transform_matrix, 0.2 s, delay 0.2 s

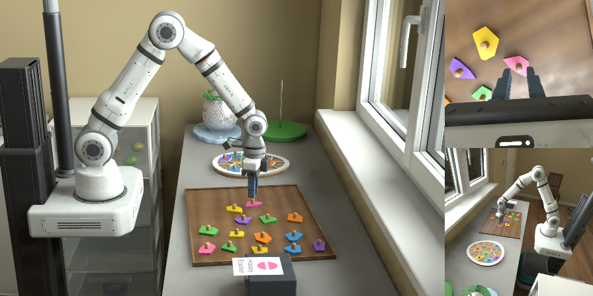R 531 5 57, 0 0 -100, 31 95 0, 25. Camera 407 -1610 809, 2 94 -35, 100 -2 0
matrix: -0.951 0.310 -0.004 0.531 0.310 0.951 0.004 0.005 0.005 0.002 -1.000 0.057; gripper: 0.025

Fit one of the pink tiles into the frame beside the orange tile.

matrix: -0.951 0.310 -0.004 0.531 0.310 0.951 0.003 0.005 0.004 0.002 -1.000 0.043
